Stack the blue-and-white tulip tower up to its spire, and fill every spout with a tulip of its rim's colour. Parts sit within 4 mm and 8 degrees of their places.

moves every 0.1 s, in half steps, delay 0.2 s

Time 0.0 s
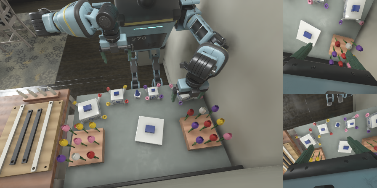C558 R467621379500600499599500512110e393582396 L546641332500600501599500512110e586616391

hold
L494500499
L486500498
L472500497e483486496
L459500496e479474496
L459500496e477476496
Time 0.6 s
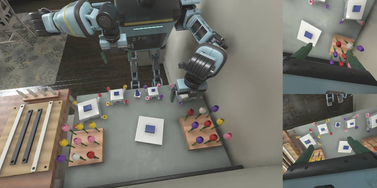C558 R467621379500600499599500512110e393582396 L543641332500600501599500512110e584615390

L469500495e479482496
L483500496e488488497
hold
L500498500
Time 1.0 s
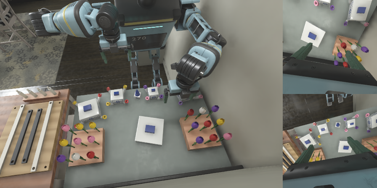C558 R467621379500600499599500512110e393583396 L536641331500600501599500512110e580610390

hold
hold
R500496500e501506494 L500496500
R500482502e504518483 L500482500e490498501
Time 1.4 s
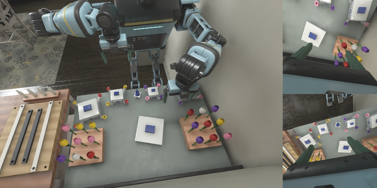C558 R467621379500600499599500512110e393583396 L536641331500600501599500512110e580610390

R500466502498500500500e508518477 L500464500498500500500e484492502
R500454500e512506481 L498452502e480478504
R500446500e514496484 L498442502e479464506
R500452502500500500500e511490491 L500450502e481464508
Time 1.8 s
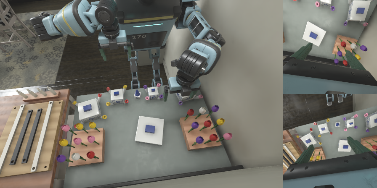C558 R467614379500600498599500512110e395585392 L536633331500600500599500512110e577607390

R500458502498500500500e510482497 L500454500498500500500e483462510
R500456502e508476501 L500454500e483456512
R500452502e508472503 L500452500e479450514
R500456502e507472507 L500456502e478450516
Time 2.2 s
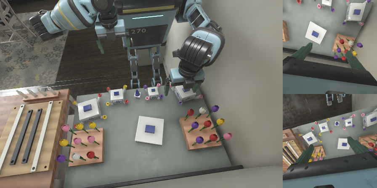C558 R467604379500600497599500512110e397581391 L536622331499600499599501512110e573598392

R500458500e507472509 L500456500e476448519
R500460500e507474511 L500460500e474448521
R500464500e507476513 L500466500e468446523
R500472498e506472519 L500474500e459444529
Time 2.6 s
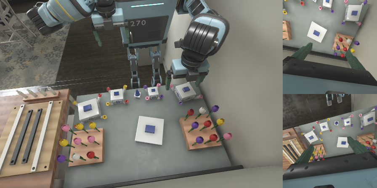C558 R466594380500600497599500512110e399575393 L536613332499600499599501512110e568587396

R502486496502500500500e502476522 L500490498502500500500e453446529
R501502494504500500500 L500510498504500500500e463472516
R500510496 L500518498
hold
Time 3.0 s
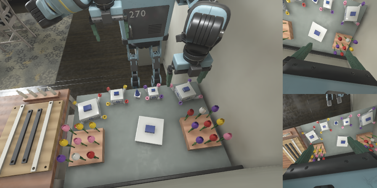C558 R467590379500600499599500512110e400570397 L536610332499600500599501512110e559576402

hold
hold
hold
B501497500
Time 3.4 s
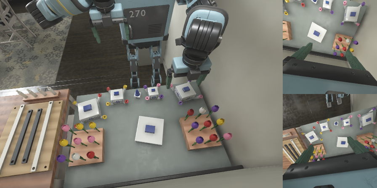C558 R467591379500600499599500512110e400571396 L536611331500600501599500512110e559578401

B504492500
B507487500
B510481500
B512476500
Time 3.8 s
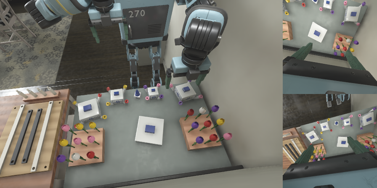C558 R464591377500600499599500512110e397571394 L534611330499600500599500512110e557578399

B514472500
B516468500
B517466500
B518464500
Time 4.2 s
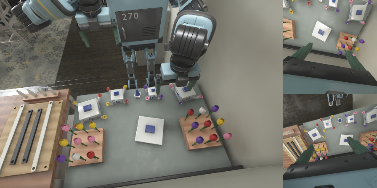C558 R453591370500600499599500512110e386571387 L523611322500600500599500512110e546578392

B518464500
B518464500
B517466500
B516468500
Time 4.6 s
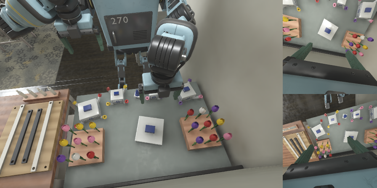C558 R438591360500600499599500512110e372571378 L508611313500600500599500512110e531578383

B515472500
B512476500
B510481500
B507486500
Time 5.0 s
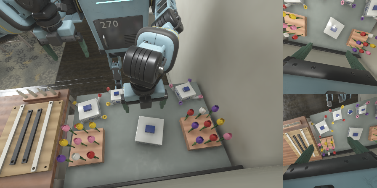C558 R426591352500600499599500512110e360571370 L496611304500600500599500512110e520578375

B504492500
B501497502
B500500511
B500500526
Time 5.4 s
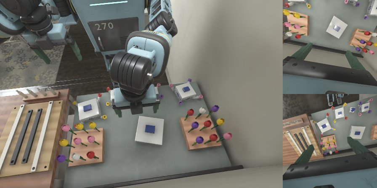C558 R423591349500600499599500512110e356571367 L492611302500600500599500512110e516578372

B500500542
B500500555
B500500564
B500500569
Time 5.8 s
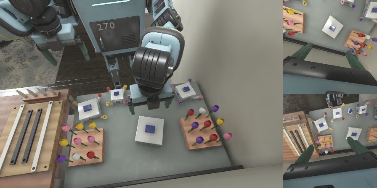C558 R435591347500600499597500523110e367571356 L509611307500600500597500523110e525578380

B500500570
B500499567
B500499559
B500500546
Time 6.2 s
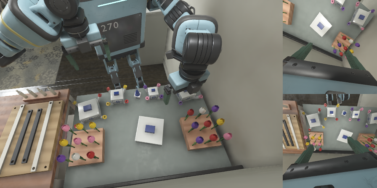C558 R457591344500600499590500543110e388571340 L538611321499600500591500543110e538578395

B500500532
B500500516
hold
hold
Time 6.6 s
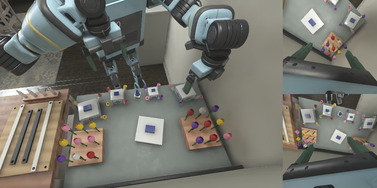C558 R469591345500600499586500552110e400571333 L551611330499600500586501552110e544578404

hold
hold
hold
hold
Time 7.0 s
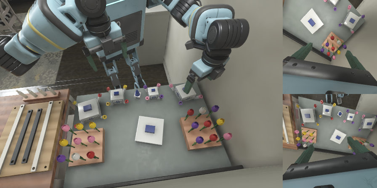C558 R468591345500600499586500552110e400571333 L551611330500600500586500551110e544578404

hold
hold
R496514494503504497483e480498502
R488530486506508494500e456498505
R476552475509514490500e434506508
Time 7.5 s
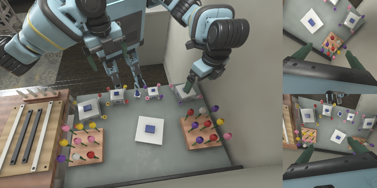C558 R468592345501600500586499551106e398571334 L551611330500600500586500551110e544578404

R466572470512520489500e421526510
R457586471512522489500e417544515
R451590477511520491500
R446590486507516492500
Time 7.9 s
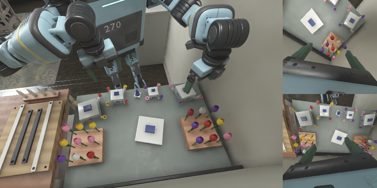C558 R461606339509599507592489539093e383576336 L551611330499600500586500552110e544578404

R441594493504514495500
R439590501500510500500
R437586505499508502500
R436588510497506503500
